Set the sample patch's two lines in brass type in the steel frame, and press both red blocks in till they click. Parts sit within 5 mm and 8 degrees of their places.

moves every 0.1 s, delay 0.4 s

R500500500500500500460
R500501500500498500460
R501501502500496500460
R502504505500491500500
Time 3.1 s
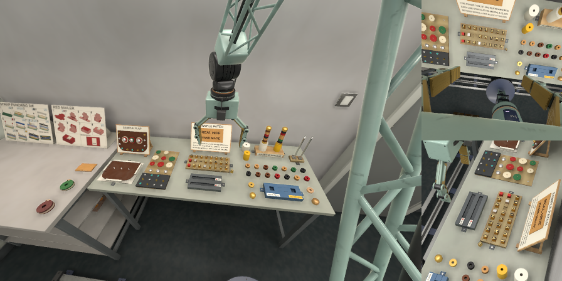C540 R508617377500600500599500489176e533454292

R504507508500486500460
R505510510500482500460
R506511511500481500460
R505511511500481500460
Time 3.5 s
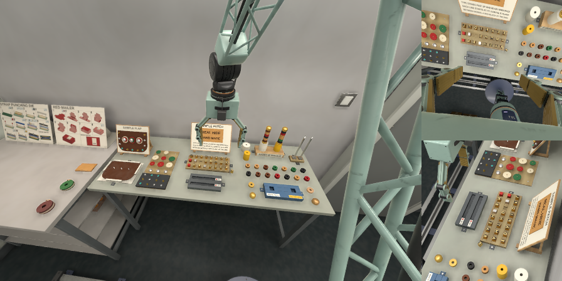C540 R508617377500600500600500493157e533454293

R505511511501481500460
R505511510501481500460
R506511510501481500460
R506512511500481500460
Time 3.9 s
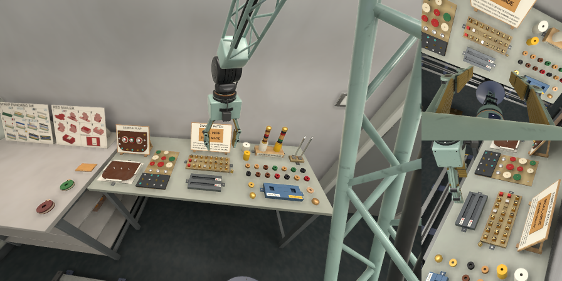C540 R510622381500600499598500518107e533456298

R506512511500482500470
R505512511501482499500
R505511510501481499500
R505511510501481500500
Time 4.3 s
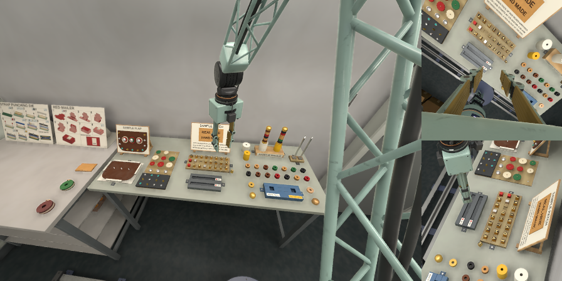C540 R512626386500600500590501544049e533459303

R505512511501481500500
R505511510501482500500
R505511510501482500500
R506512511500481500500
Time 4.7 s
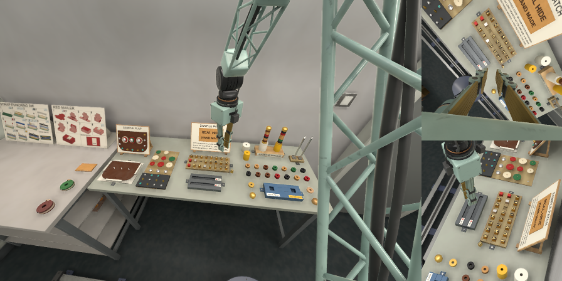C540 R515631390500600499574500567026e533462309

R506511511500481500500
R505511511501481500500
R505511510501481500500
R505511510501481500500
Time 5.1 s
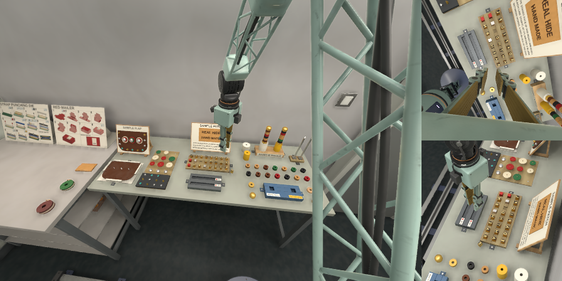C540 R517636394500600500554500584026e533465315

R505510510501482500500
R504507507501486500500
R503504504501492500500
R501502502501496499500
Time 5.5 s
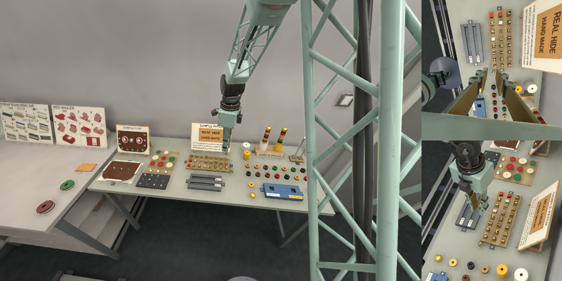C540 R519640399500600499529501596026e534468320

R500500501
R499499500500500500500
hold
hold
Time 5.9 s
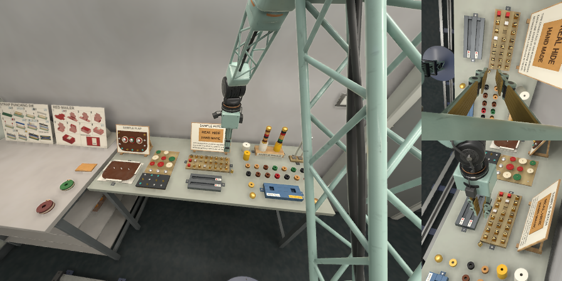C540 R521643401500600500512500599026e534470324

hold
R500502500
R500508500e500508500
R500515500e500516500
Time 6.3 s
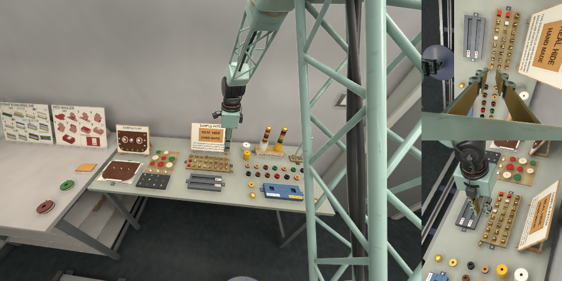C540 R520643401500600500511500599026e534470324

R500523500e500522500
R500527500e499524502
R500527500e499525502
R500525500e500524501
R500522500e500522499
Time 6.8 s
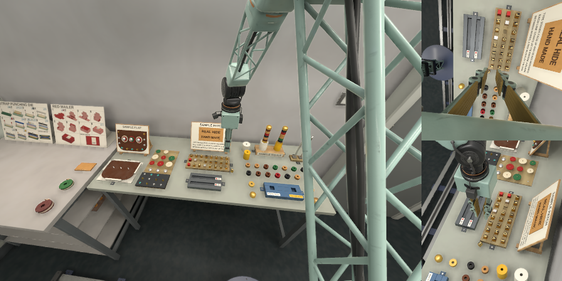C540 R520643401500600500511500599026e534471324

R500523500e500522500
R500522500e500522500
R500521500e500522499
R500523500e500523500
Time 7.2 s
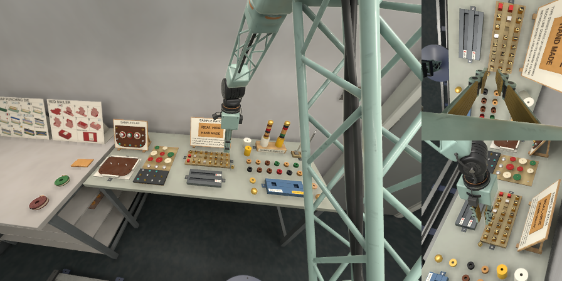C540 R520645402500600500511500599026e534471325

R500523500e500522500
R500520500e500520498
R500513500e501517495
hold
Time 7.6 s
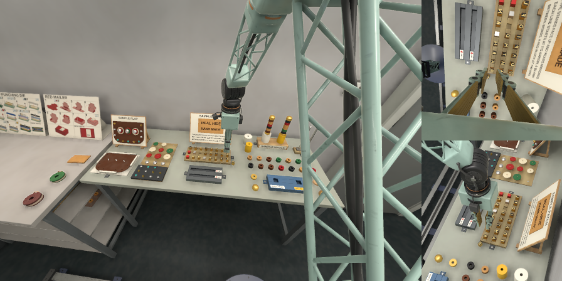C540 R520645402500600500511500599026e534471325

R500501500
hold
hold
hold
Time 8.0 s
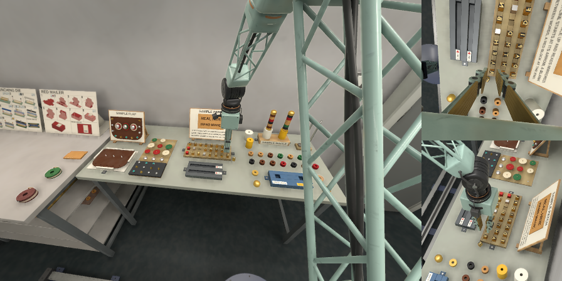C540 R520644401500600500511500599026e534471324

R500510501
R500520501
R500528501
R500527500
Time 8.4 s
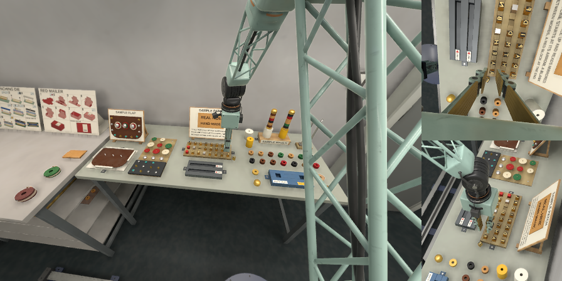C540 R520643401500600500511500599026e534470324

R500520501
R500512501
R500504500
hold
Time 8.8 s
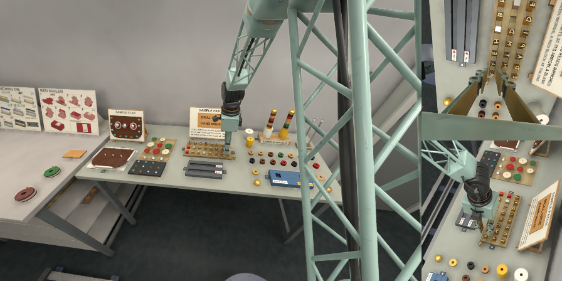C540 R520650402500600500511500599026e533474329

hold
R500499500500500500488
hold
hold
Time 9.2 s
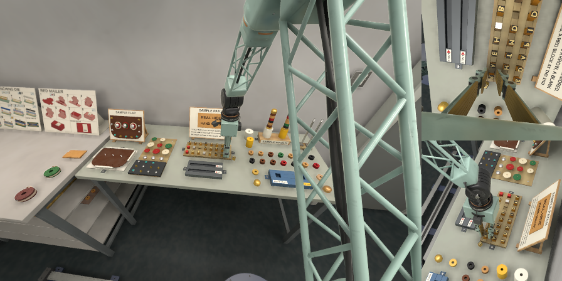C540 R520656402500600500511500599026e533477332

hold
hold
R500494500
R500486500
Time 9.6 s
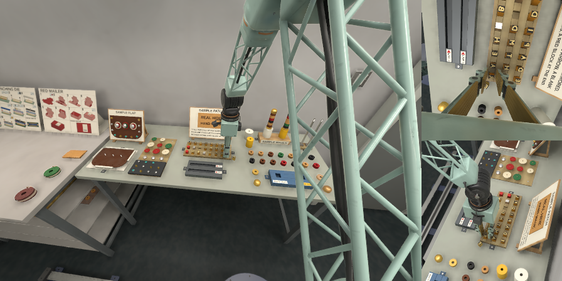C540 R520655402500600500511500599022e533477332

R496477496
R490475490
R480482481
R473492474
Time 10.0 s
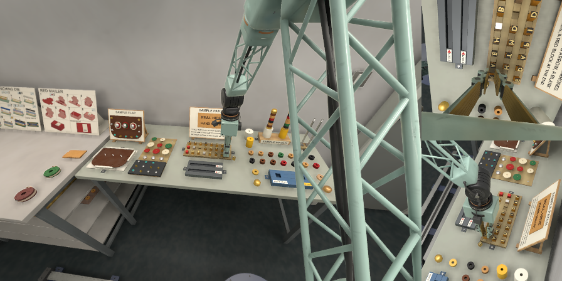C540 R520654402500600500511500599016e533476332

R468500470
R469500469
R470501471
R474502475
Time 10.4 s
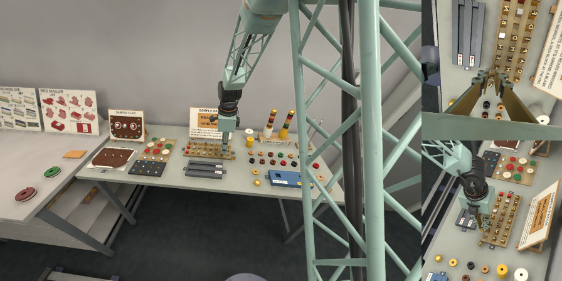C540 R515646397500600500511500599016e532471324

R482504483
R492506492
R498506497
hold
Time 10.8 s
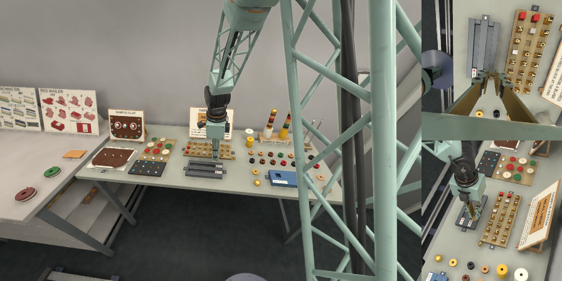C540 R502646385501600501511499599016e524467317

R500500500
hold
hold
hold
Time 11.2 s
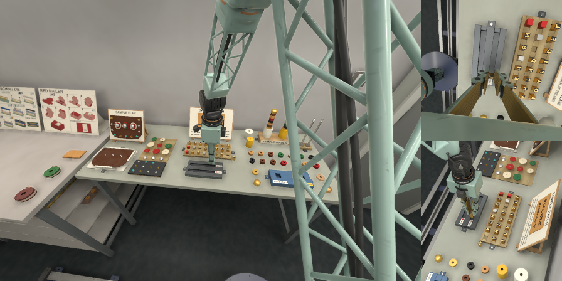C540 R499648381500600500511500599016e521467316

R499505500
R499511500
R499514500
R500513500
R500510500
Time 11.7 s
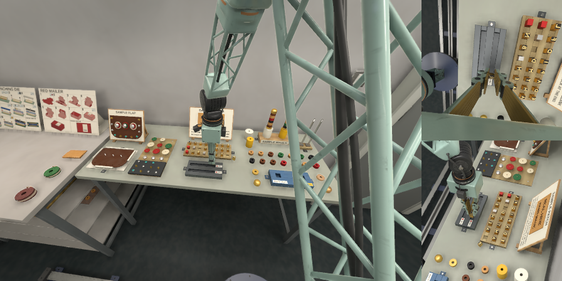C540 R499648381500600500511500599016e522468316

R501507500
R502502500
hold
hold
